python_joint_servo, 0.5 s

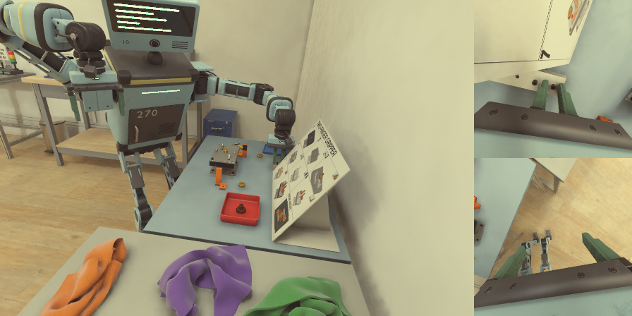R joints 11 135 35 115 133 -81 42, 407 -288 293, 0 0 -100, 0 -100 0, 110. L joints 110 52 -87 83 86 -86 -11, 572 360 33, 0 0 -100, -68 -74 0, 20. Torso joints 387. Base. Camera 1218 -418 531, -69 57 -45, 61 79 7
right.servo_j([0.198, 2.353, 0.604, 1.999, 2.318, -1.419, 0.729])
right.gripper.move(0.110)
left.servo_j([1.919, 0.902, -1.517, 1.448, 1.492, -1.498, -0.196])
left.gripper.move(0.020)
torso.move(0.387)
base.move(0.000, 0.000, 0.000)

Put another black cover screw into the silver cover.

left.servo_j([1.916, 0.905, -1.517, 1.456, 1.486, -1.492, -0.186])
left.gripper.move(0.000)
